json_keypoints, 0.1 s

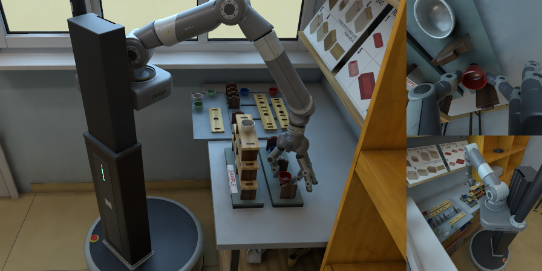R 259 -579 69, -21 -6 -98, 29 -96 0, 40, tips 0 -33 176, 30 103 173, 0 30 177, -30 97 176. Base. Camera -738 -1117 1015, 59 57 -58, 70 -71 1
{"arm": {"points": [283.8, -571.6, 186.2, 250.4, -550.2, 69.0, 267.9, -607.7, 68.9], "thumb": [0.0, -33.1, 175.6], "index": [30.3, 103.0, 173.4], "middle": [0.0, 30.3, 177.4], "ring": [-30.3, 97.0, 175.7]}, "base": [0.0, 0.0, 0.000]}

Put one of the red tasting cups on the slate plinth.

{"arm": {"points": [280.9, -572.4, 185.5, 251.9, -556.1, 68.0, 265.1, -599.5, 67.5], "thumb": [0.0, -23.5, 173.5], "index": [30.3, 107.9, 170.1], "middle": [0.0, 15.5, 173.6], "ring": [-30.3, 96.7, 175.9]}}
